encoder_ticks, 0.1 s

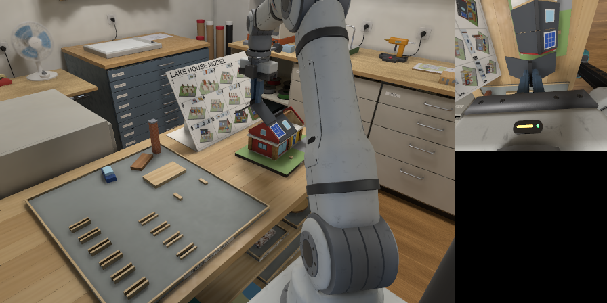R joints 34 33 76 0 71 49, 568 -341 221, 0 1 -100, -99 -12 0, 7. Torso joints 552. Base. Camera -56 345 585, 63 -57 -52, -67 -74 1
2435,2428,2918,2052,2850,2607,7,552,0,0,2048

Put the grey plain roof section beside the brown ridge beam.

2484,2488,2812,2051,2892,2546,0,552,0,0,2048
